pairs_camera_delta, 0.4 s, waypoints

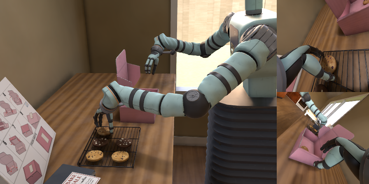R 65 -103 1441, -16 99 5, -48 -3 -88, 40, tips 13 13 105, 18 65 106, 3 66 105. L -133 143 1121, 3 93 36, 67 25 -70, 69, tips 13 1 105, 18 -80 106, 3 -80 105. Base. Camera 1378, -3 -93 -37

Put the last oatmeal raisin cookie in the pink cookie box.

R: position x=+0 y=+0 z=+0 rotation rx=+0.0 ry=+0.0 rz=+0.0 grip=+1 thumb thumb_x=-1 thumb_y=+0 thumb_z=+0 index index_x=+0 index_y=+0 index_z=+0 middle middle_x=+0 middle_y=+0 middle_z=+0 | L: position x=+1 y=+9 z=+4 rotation rx=+0.1 ry=+0.0 rz=+0.3 grip=-13 thumb thumb_x=+0 thumb_y=-7 thumb_z=+0 index index_x=+0 index_y=+6 index_z=+0 middle middle_x=+0 middle_y=+7 middle_z=+0 | base forward=+0 left=+0 turn_left=+0.0
